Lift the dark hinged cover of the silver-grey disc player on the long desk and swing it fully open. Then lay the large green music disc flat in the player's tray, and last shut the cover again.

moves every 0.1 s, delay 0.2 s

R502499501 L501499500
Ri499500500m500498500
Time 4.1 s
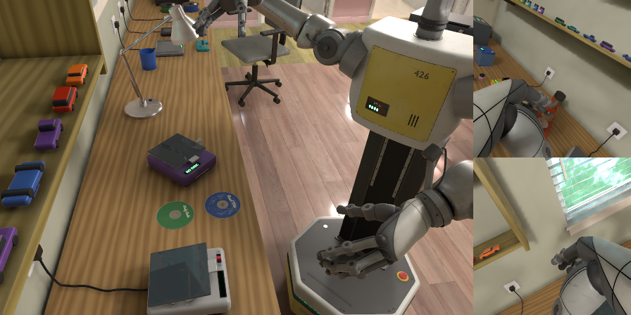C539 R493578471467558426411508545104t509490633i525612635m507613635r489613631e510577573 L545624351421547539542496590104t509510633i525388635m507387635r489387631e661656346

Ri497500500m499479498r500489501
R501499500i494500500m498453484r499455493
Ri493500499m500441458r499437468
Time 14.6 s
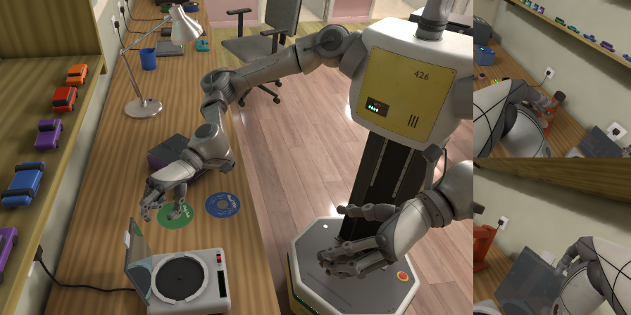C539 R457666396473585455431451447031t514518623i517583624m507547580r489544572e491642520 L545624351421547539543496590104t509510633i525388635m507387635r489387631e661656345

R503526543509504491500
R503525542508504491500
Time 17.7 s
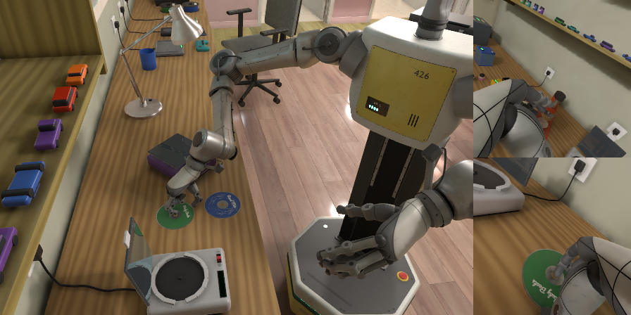C539 R463714446506599489412500452031t514518623i517583624m507547580r489544572e497639549 L545624351421548539543496590104t509510633i525388635m507387635r489387631e661656346

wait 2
R501500500500500500500t500501500
Rt501504499i500497499
Rt501505499i500496499
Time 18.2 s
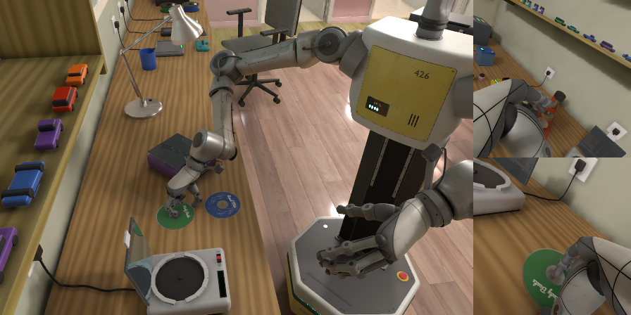C539 R463714446506599489412500452031t514518623i517583624m507547580r489544572e497639548 L545624351421548539543496590104t509510633i525388635m507387635r489387631e661656346

hold
R501500501i501495500
Ri501496499r500500499
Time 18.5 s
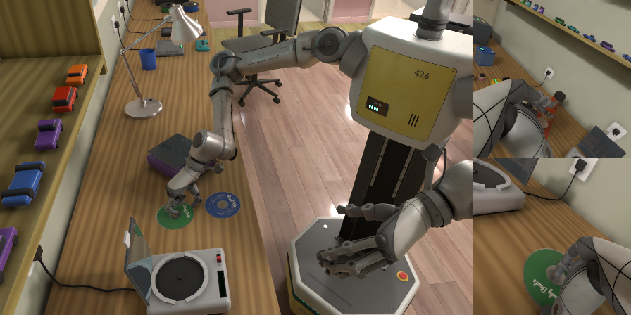C539 R463714446506599489412500452027t515520622i517581623m507547580r489544572e497639548 L545624351421548539542496590104t509510633i525388635m507387635r489387631e661656346

Rt500506500i501492498m500500497r500500497
R501501500t500510499i501489497
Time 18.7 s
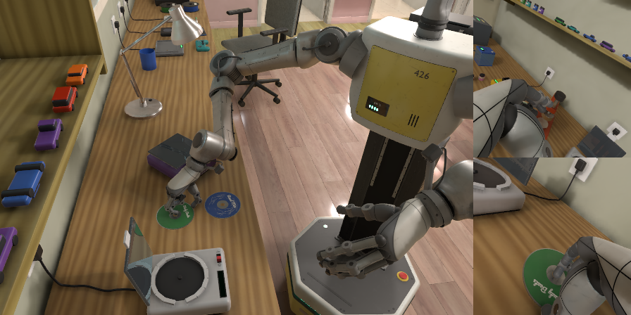C539 R463714446506599489412500452027t515520622i517580624m507547580r489544572e497640548 L545624351421548539543496590104t509510633i525388635m507387635r489387631e661656346

Rt500510499m500500496r500500497
Rt501512498i502488497m500500497r500500497
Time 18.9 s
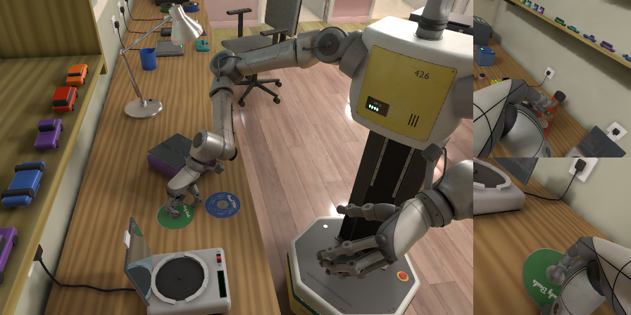C539 R463714446506599489412500452027t515520622i517580624m507547579r489544570e497640548 L545624351421548539543496590104t509510633i525388635m507387635r489387631e661656346

Rt501512498m500500497r500500497
Rt501512498m500500497r500500497
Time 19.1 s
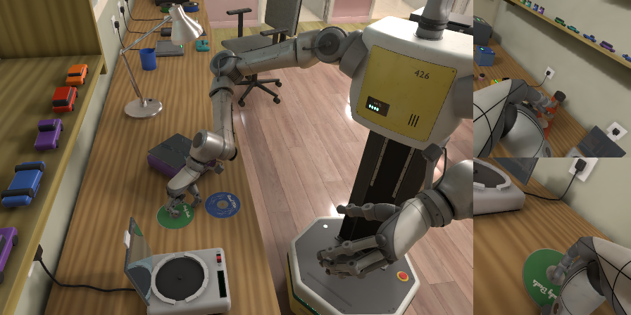C539 R463714446506599489412500452027t515520622i517580624m507547576r489544568e497640548 L545624351421548539543496590104t509510633i525388635m507387635r489387631e661656346

Rt501512498m500500497r500501497
hold
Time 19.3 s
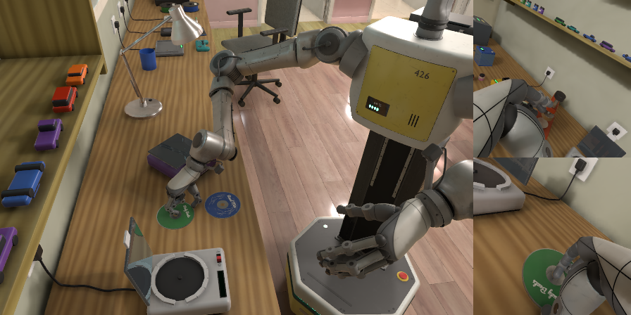C539 R463714446506599489412500452027t515520622i517580624m507547575r489544566e497640548 L545624351421548539543496590104t509510633i525388635m507387635r489387631e661656346

R501497500t501512498m500500497r500501497
R501493500
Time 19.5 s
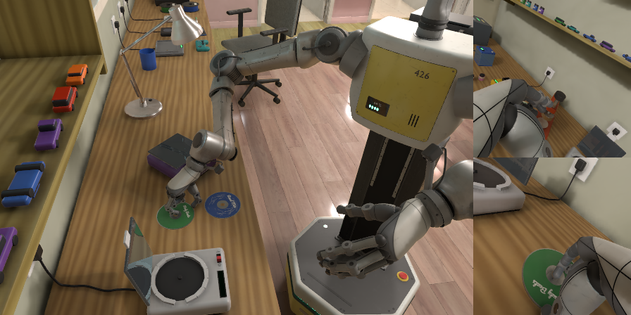C539 R463714446506599489412500452027t515520622i517580624m507547573r489544564e497640548 L545624351421548539543496590104t509510633i525388635m507387635r489387631e661656346

R501485500t501512497m500500497r500501497
R501475501
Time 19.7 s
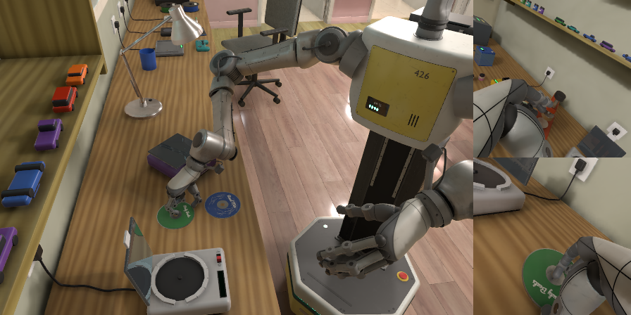C539 R463714446506599489412500452027t515520623i517580624m507547571r489545563e497639548 L545624351421548539543496590104t509510633i525388635m507387635r489387631e661656346

R501468500t501512497m500501498r500501499
R501465498
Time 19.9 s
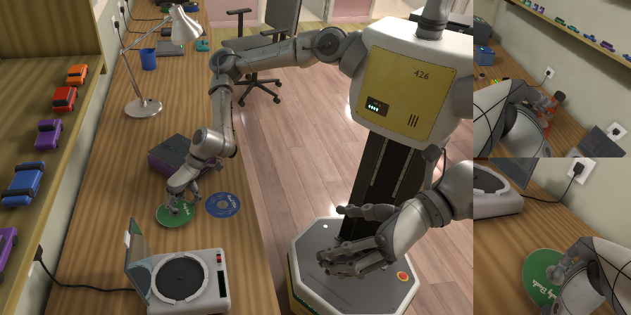C539 R463710446506599489412500452027t515520622i517580624m507547570r489546561e497638549 L545624351421548539543496590104t509510633i525388635m507387635r489387631e661656346

R503465491
R506467482501499500500e489486485
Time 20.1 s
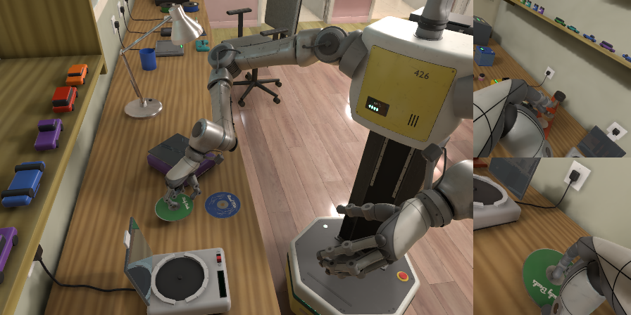C539 R463701445506599489412500452028t515520622i517580624m507548568r489546561e495632550 L545624351421548539543496590104t509510633i525388635m507387635r489387631e661656346

R509474471501498499500
R512483461
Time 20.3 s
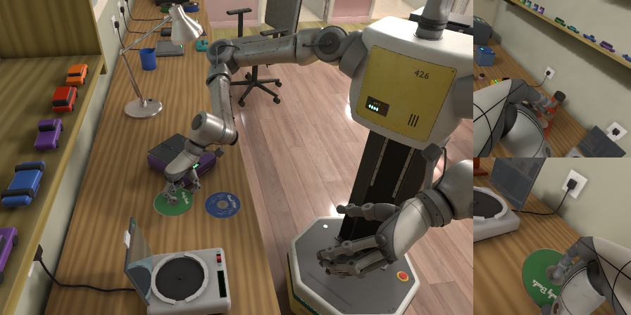C539 R463695443506599489412500452028t515520622i517580624m507548568r489546561e494630549 L545624351421548539542496590104t509510633i525388635m507387635r489387631e661656346

R514491455500498500500
R513495453500497500500
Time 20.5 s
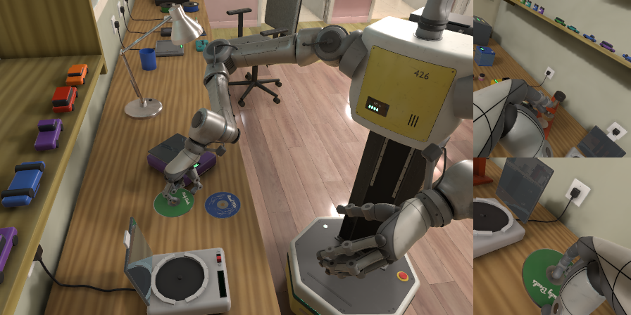C539 R465691436507599489413501451028t515520622i517580624m507548568r489546561e492628545 L545624351421548539542496590104t509510633i525388635m507387635r489387631e661656346

R512497452
R511498451501498499500e496510449
